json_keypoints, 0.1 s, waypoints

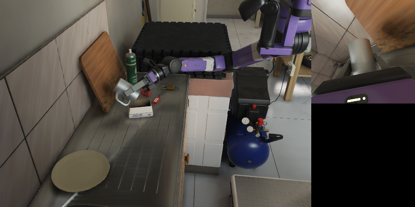R 946 57 923, 71 65 -28, 40 -70 -60, 70. Camera 652 1093 1550, 13 -83 -54, -99 -14 -2
{"arm": {"points": [860.8, -20.5, 957.0, 928.1, 88.3, 949.9, 963.7, 25.7, 896.2]}}

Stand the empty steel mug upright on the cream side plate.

{"arm": {"points": [874.2, 29.2, 988.0, 952.4, 128.3, 978.9, 962.3, 82.2, 914.2]}}
